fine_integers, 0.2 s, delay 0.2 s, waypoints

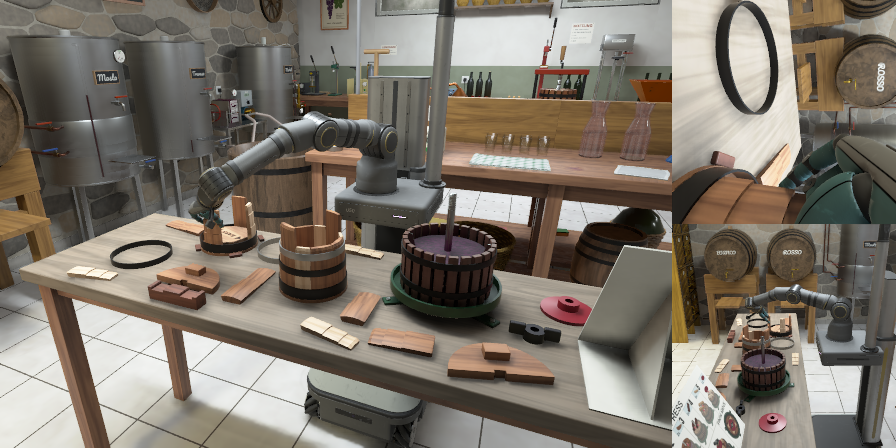R 462 -347 95, -62 -6 -79, 4 -100 5, 33, tips 12 7 105, 12 69 105, 5 38 52. Base. Camera 1339 408 514, -86 -37 -36, -39 92 0
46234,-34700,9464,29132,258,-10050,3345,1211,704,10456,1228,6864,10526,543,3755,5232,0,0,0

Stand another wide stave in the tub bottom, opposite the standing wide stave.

46366,-34643,9466,29139,261,-10057,3985,1214,50,10449,1223,7558,10515,542,3706,5428,62,-75,0
